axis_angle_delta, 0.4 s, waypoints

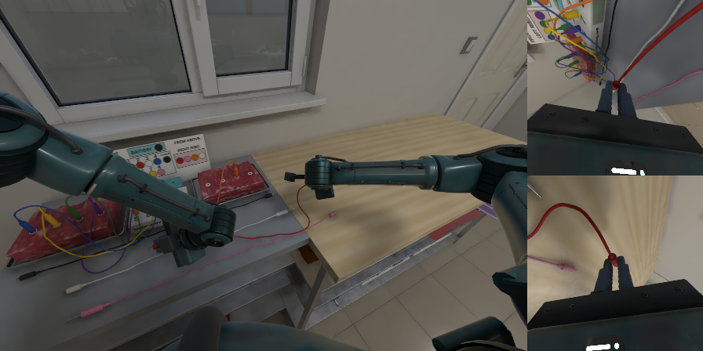R 527 -329 102, 55 -49 -67, 76 -4 65, 11. L 430 159 83, 36 73 -58, -71 -19 -67, 11. Base. Head -14 39. Camera 112 -21 514, 75 -19 -63, -25 -97 0

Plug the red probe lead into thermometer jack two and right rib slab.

right position: 0.3 10.9 2.1; rotation: 0.75 -0.59 -0.30 27.6; gripper: 0.0
left position: 1.0 1.3 1.4; rotation: -0.34 -0.91 0.23 27.5; gripper: 0.0
base: 0.0 0.0 0.0
